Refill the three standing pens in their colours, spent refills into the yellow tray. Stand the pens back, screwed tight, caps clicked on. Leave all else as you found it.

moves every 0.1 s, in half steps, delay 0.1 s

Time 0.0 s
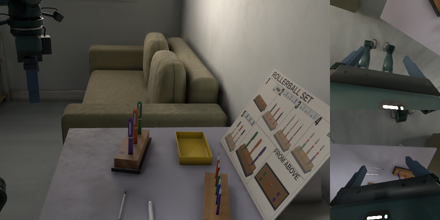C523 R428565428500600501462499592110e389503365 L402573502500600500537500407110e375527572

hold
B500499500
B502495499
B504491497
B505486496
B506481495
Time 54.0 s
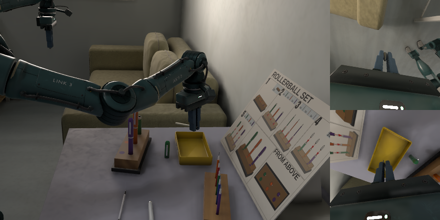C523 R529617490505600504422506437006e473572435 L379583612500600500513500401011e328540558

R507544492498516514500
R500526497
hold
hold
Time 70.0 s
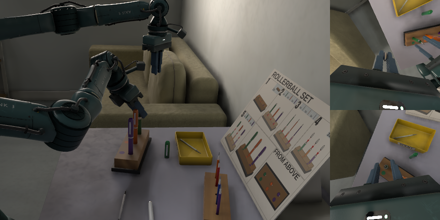C523 R484606499550578538562499421031e453576404 L495583533500600500447500415011e422540524

R502504500520516468500 L487508460500508500500
R500504498520516468500 L478514433500514500500
R499502498520514468500 L471518410500518500500
R500504498520514468500 L468520399500520500500
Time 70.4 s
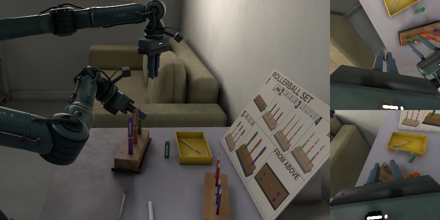C523 R484606499570558542552499414031e451582401 L491586520500600501440501420011e418543530

R502508499520514468500 L469520395500520500500
R502518500519510466500 L471526404498520501500
R504530501519504464500 L475532417498520501500
R503534503517500467500 L484538442498518501500
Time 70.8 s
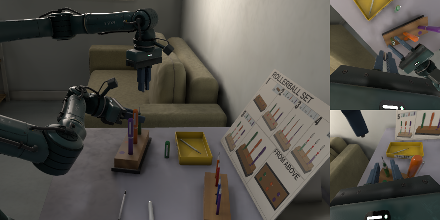C523 R485610499585533542545500411031e447588401 L485591500500600500429500430011e417547530

R501526502512498476500 L493540471500512500500
R500514502506498485500 L498532493500506500500
L498516500
R500502500500500498500 L500504502
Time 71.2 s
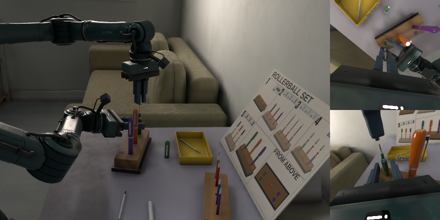C523 R485614499587520544545500411031e445591401 L484597496500600500425500434011e417550530

hold
hold
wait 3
L500510498
R500500500500500500470 L500520498
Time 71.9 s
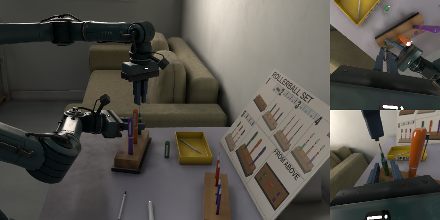C523 R485614499587519544545500411031e445591401 L484597496500600500425500434011e417551530

L500526498
L500522498
L500512500
R500500498
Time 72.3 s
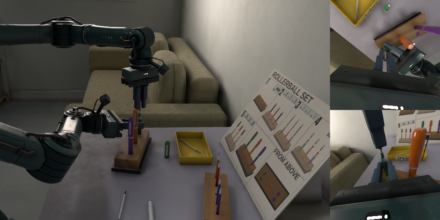C523 R485614499587519544545500411014e445591401 L484602496500600500425500434011e417553530

hold
hold
L501504502
L503508505
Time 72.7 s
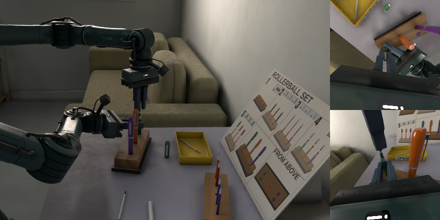C523 R485614499587519545545500411013e445591400 L484603496500600500425500434011e417553530

L501512504
L500510500
L499506498
L497506497
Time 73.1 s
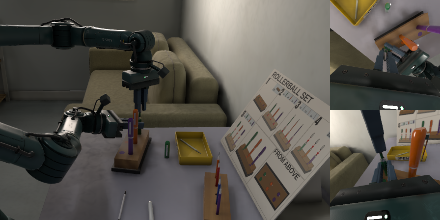C523 R485614499587519545545500411013e445591400 L484604496500600500425500434011e417553530

L495506497
L493506496
L493506496
L495506497
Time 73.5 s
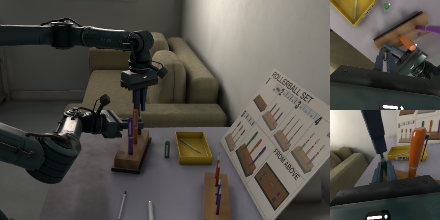C523 R485614499587519545545500411013e445591400 L483604496500600500425500434011e417554531

L500506500
L504506501
L506504501
L504502501
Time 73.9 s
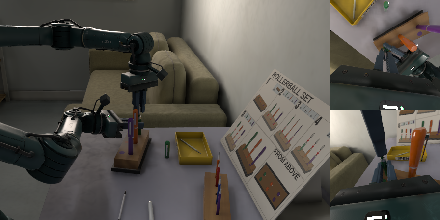C523 R485614499587519545545500411013e445591400 L484605496500600500425500434011e417554530

hold
hold
L500506500
L500514500500508500500
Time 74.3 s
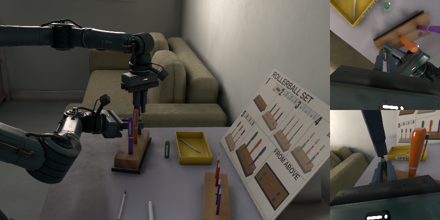C523 R485614499587519545545500411013e445591400 L484606496500600500425500434011e417554530

L500512502500548500500
L500504500500590500500
L501502502500610500500
L501502502500614500500
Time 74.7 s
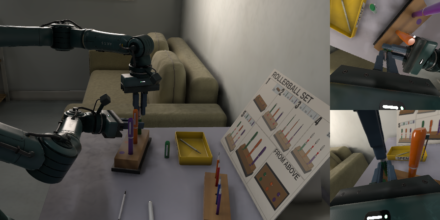C523 R485614499587520545545500411013e445591400 L484607496500600500402500482011e417555530

L501502502500614500500
L501502502500614500500
L502502500500614500500
L500502500500616500500
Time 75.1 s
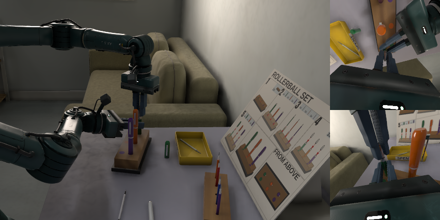C523 R485614499587520545545500411013e445591400 L484607496500600500420500560011e417554531

L500502500500616502500
L500502500500616502500
L502502500500614500500
L502502500500614500500
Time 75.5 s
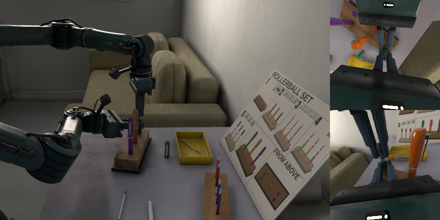C523 R485614499587520545545501411013e445591400 L484607496500600500492500600011e417553531

L500502500500616500500
L500502500500616500500
L500502500500614500500
L500502500500614500500
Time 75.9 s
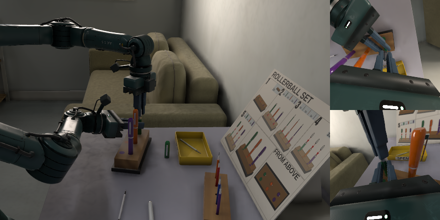C523 R485614499587519545545501411013e445591400 L484607496500600500568500573011e417553531

L500502500500616500500
L500502498500616500500
L500502498500616500500
L500502498500616502500
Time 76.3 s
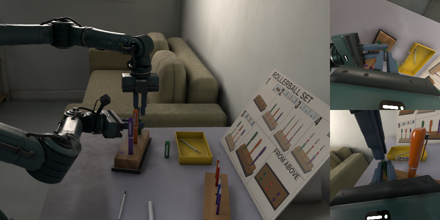C523 R485614499587519545545501411013e445591400 L484608496500600500600500498011e417553531

L500502498501614502500
L500502500500614500500
L500502500500616500500
L498502500500616502500
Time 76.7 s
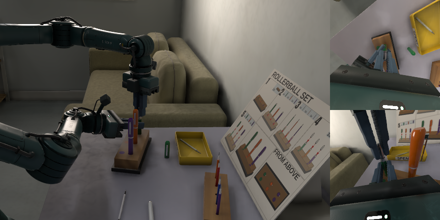C523 R485614499587519545545500411013e445591400 L484608496500600500565500424011e417552531

L498502500501616502500
L498502500500608502500
L500502500500568502500
L500502500500526500500
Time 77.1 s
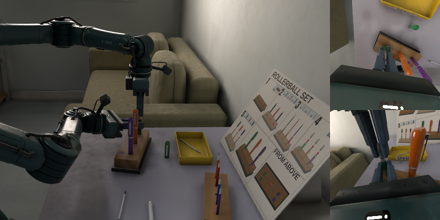C523 R485614499587519545545500411013e445591400 L484608496500600500501500400011e417552531

L500502500502504500500
hold
L500502500502498500512
hold
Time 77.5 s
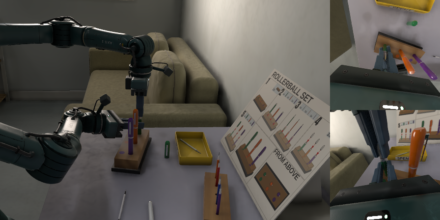C523 R485614499587519545545500411013e445591400 L484608496500600500499500400015e417552531

L500500500500500500500
hold
L500498500500492500500
L500498500500452500500
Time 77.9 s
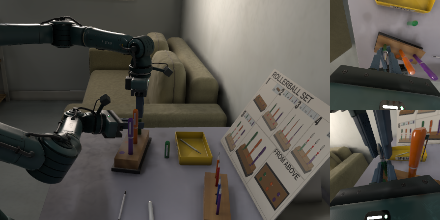C523 R485614499587519545545500411013e445591400 L484608496500600500500500400023e417552531

L500498500500410500500
L500500500500390500500e500498500
L500500500500386500500
L500500500500386500500
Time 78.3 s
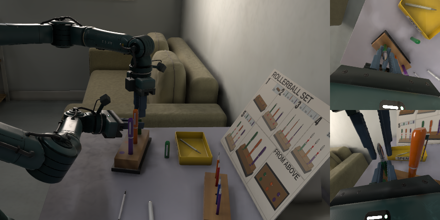C523 R485614499587519545545500411013e445591400 L484608496500600500566500425023e417552531

L500502500502384500500
L500500500502384500500
L500500498500384498500
L500500500500386498500
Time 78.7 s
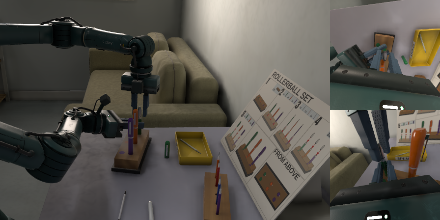C523 R485614499587519545545500411013e445591400 L484608496500600500600500500023e417553530

L500500500500386500500
L500500500500384500500
L500500498500384500500e500498500
L498500500500386500500
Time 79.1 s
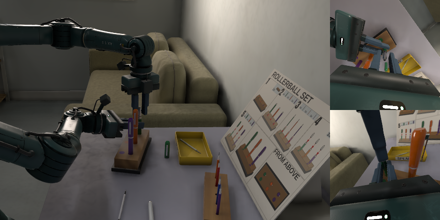C523 R485614499587519545545500411013e445591400 L484608496500600500567500574023e417553530

L500500500502386500500
L500500500502384500500
L500500498500384500500
L500500500500386498500
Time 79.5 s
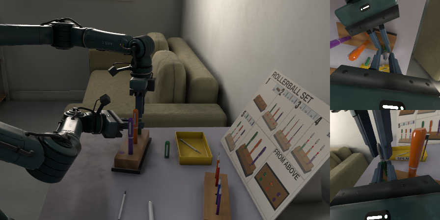C523 R485614499587519545545500411013e445591400 L484608496500600500490500600023e417553530

L500500502502386500500
L500500500502384500500
L500500500500384500500
L500500500500386498500
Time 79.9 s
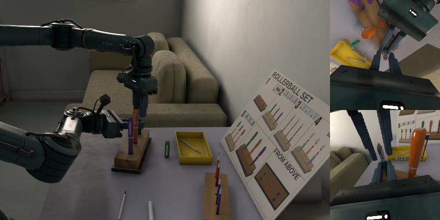C523 R485614499587519545545500411013e445591400 L484608496500600500420500559023e417554530

L500500500500386500500e500494502
L499500498500384500500
L500498500502384500500
L500498500502384500500
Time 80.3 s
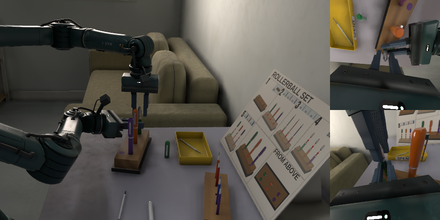C523 R485614499587519545545500411013e445591400 L484608496500600500402500480023e417554530

L500500500500392500500
L500500500500432500500
L500500500500474500500
hold
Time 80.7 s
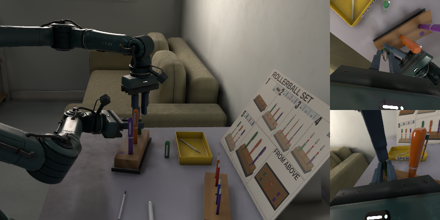C523 R485614499587519545545500411013e445591400 L484608496499600500425500434023e417555530

hold
L500500500500500500477
hold
hold
hold
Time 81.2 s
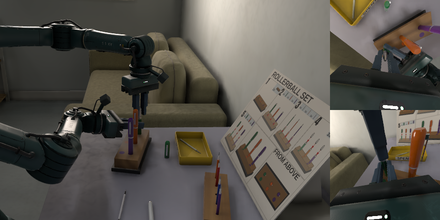C523 R485614499587519545545500411013e445591400 L484608496499600500425500434012e417555530

hold
hold
L500500500500508500500
L500500500500548500500
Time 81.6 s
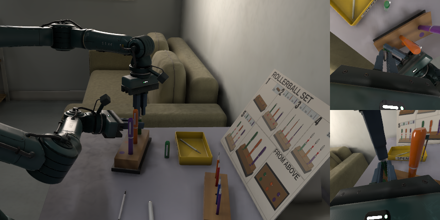C523 R485614499587519545545500411013e445591400 L484608496499600500424500436011e417555530

L500500500500590500500
L500500500500610500500
L500500500500614500500
L500500500500616500500
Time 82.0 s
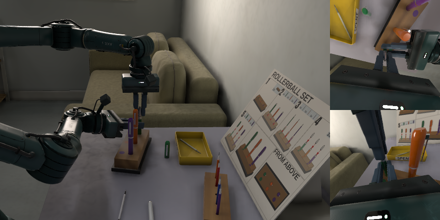C523 R485614499587520545545500411013e445591400 L484608496500600500400500502011e417554530

L500500500500614502500
L500500500500614502500
L500500500500616502500
L500500500500616500500
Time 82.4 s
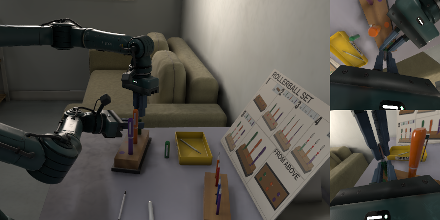C523 R485614499587520544545501411013e445591400 L484608496500600500435500576011e417554530

L500500500500616500500
L500500500500616502500
L500500500500614502500
L500500500500614500500
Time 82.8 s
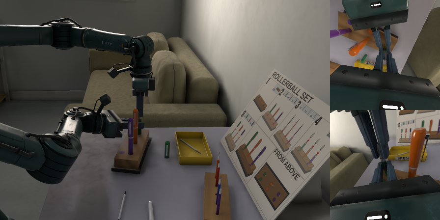C523 R485614499587520545545501411013e445591400 L484608496500600500512500599011e417553530

L500500500500616500500
L500500500500616500500
L500500500500616500500
L500500500500614500500
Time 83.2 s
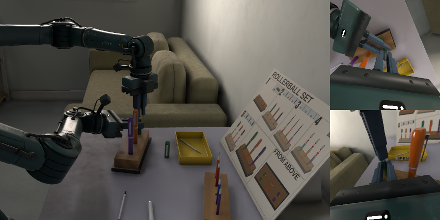C523 R485614499587519545545501411013e445591400 L484608496500600500582500557011e417553531

L500500500500614502500
L500500500500616502500
L500500500500616500500
L500500500500614500500
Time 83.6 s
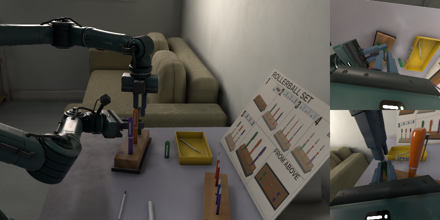C523 R485614499587520545545501411013e445591400 L484608496500600500597500477011e417552531

L500500500500614502500
L500500500500616502500
L500500500500616500500
L500500500500616500500
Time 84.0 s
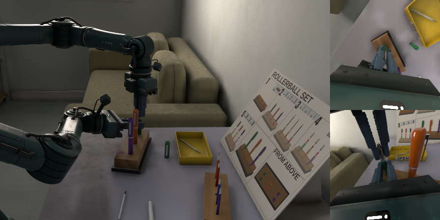C523 R485614499587520545545500411013e445591400 L484608496500600500548500412011e417552531

L500500500502608500500
L500500500502568500500
L500500500500526502500
hold
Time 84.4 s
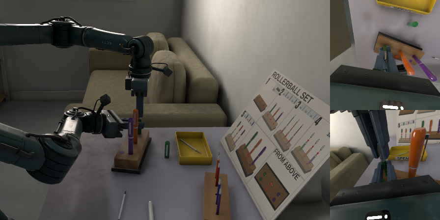C523 R485614499587519545545501411013e445591400 L484608496500600500499500400011e417552531

L500500500502500500500
hold
hold
L500500500500500500512
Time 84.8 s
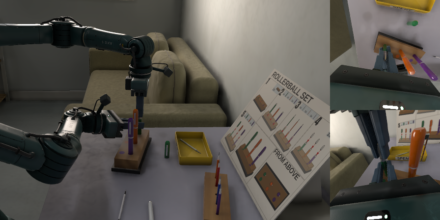C523 R485614499587519545545501411013e445591400 L484608496500600500499500400011e417552531

hold
hold
hold
L500500500500492500500
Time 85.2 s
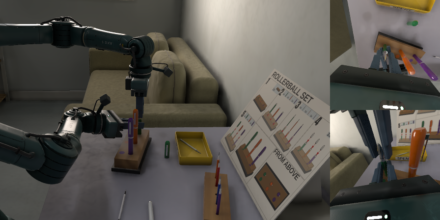C523 R485614499587519545545500411013e445591400 L484608496500600500499500400023e417552531

L500500500500452500500
L500500500500410500500
L500500500502390500500e500492500
L500500500502386500500
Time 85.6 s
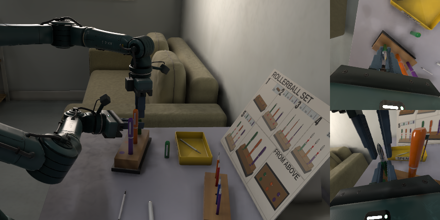C523 R485614499587519545545500411013e445592400 L484608496500600500550500413023e417552531

L500498500500386500500
L500498500500384498500
L498500500500384500500
L500500498500384500500
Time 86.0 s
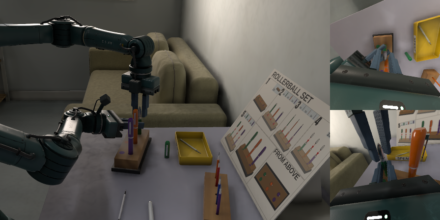C523 R485614499587519545545500411013e446592400 L484608496500600500598500479023e417552531

L500500500500386500500
L500500500502386500500
L500500500502386500500
L500500500500384498500
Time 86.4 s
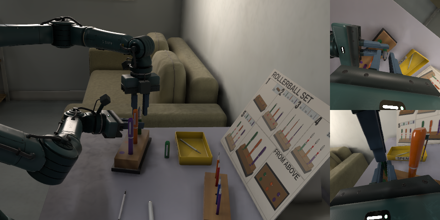C523 R485614499587519545545500411013e446592400 L484608496499600500581500558023e417552530

L500500500500384498500
L500500500500384500500
L500500498500386500500
L500500500502386500500
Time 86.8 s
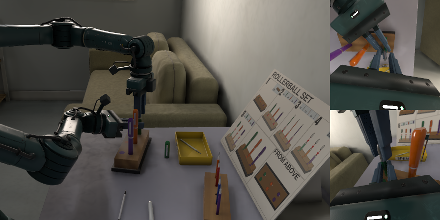C523 R485614499587519545545500411013e446592400 L484608496500600500511500599023e417553531

L500500500502384500500
L500500500500384500500
L500500500500386498500
L500500500500386498500
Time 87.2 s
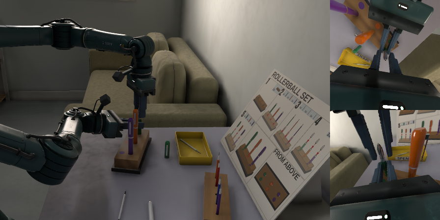C523 R485614499587519545545500411013e446592400 L484608496500600500434500575023e417554531

L500500500500384500500
L500500500500384500500
L500500500502384500500
L498500500502386500500
